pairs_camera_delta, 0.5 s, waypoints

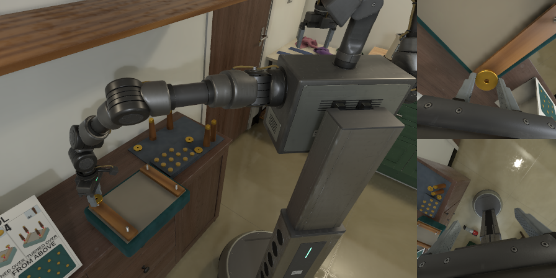R 424 -385 1115, -6 77 64, 99 -4 14, 110. L -415 217 1009, -6 77 64, -1 64 -77, 43. Base. Camera 970, 6 -77 -64

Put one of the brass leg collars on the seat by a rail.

R: position x=+1 y=+0 z=+0 | L: position x=-1 y=+9 z=+7 grip=-10 | base forward=+0 left=+0 turn_left=+0.0
